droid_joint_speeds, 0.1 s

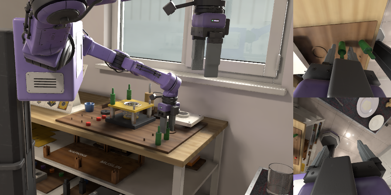R joints 161 65 35 99 -21 -124 66, 450 -399 419, 0 0 -100, 0 -100 0, 94. L joints 63 41 97 95 -81 -98 30, 495 160 61, -1 0 -100, -81 -59 1, 40. Torso joints 821. Base. Camera 228 -1065 515, 13 96 -24, 99 -13 4

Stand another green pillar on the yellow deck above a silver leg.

[0.00, 0.00, 0.00, 0.00, 0.00, 0.00, 0.00, 0.00, 0.01, -0.01, 0.00, -0.02, 0.01, 0.00, 0.00, 0.57, 0.000, 0.000, 0.000, 0.00]
